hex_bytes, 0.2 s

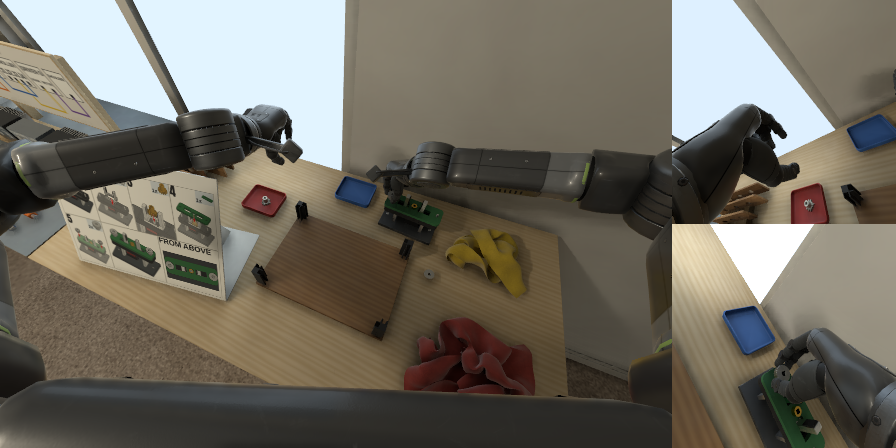R 147 526 451, 0 100 -1, -12 1 99, 17, tips 15 31 125, 24 61 125, 7 65 125, -10 40 59, -21 40 53. L -111 372 450, 8 93 35, -24 36 -90, 26, tips 15 -18 125, 15 -75 126, 6 -43 74, -10 -40 66, -21 -39 60. Base. Head 2 55. Camera 624, 0 83 56, 100 0 0

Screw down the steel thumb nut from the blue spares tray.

80380D7F47E980CCF2FAC8008008008008008007F87F37F68018067F07FC80A7F37FC801800800800800BA4800800800800800800800800800800800800800800800800800800800800
